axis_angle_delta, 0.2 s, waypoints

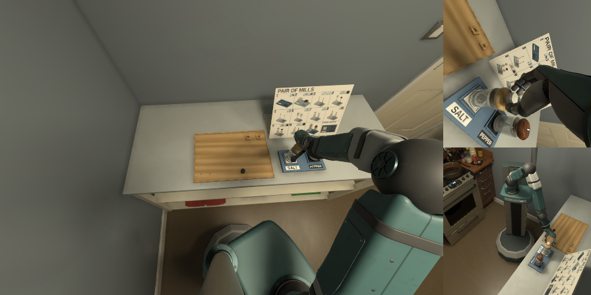R 491 393 181, 36 -13 -92, 34 94 0, 30, tips 15 24 124, 24 69 125, 6 69 125. Base. Head 62 62. Camera -30 230 885, 22 42 -88, 88 -47 0

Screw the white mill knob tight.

position: 0.1 0.1 0.0; rotation: 0.30 0.37 -0.88 0.7; gripper: 2.4; thumb: 0.0 0.5 0.0; index: 0.0 -0.4 0.0; middle: 0.0 -0.5 0.0
base: 0.0 0.0 0.0
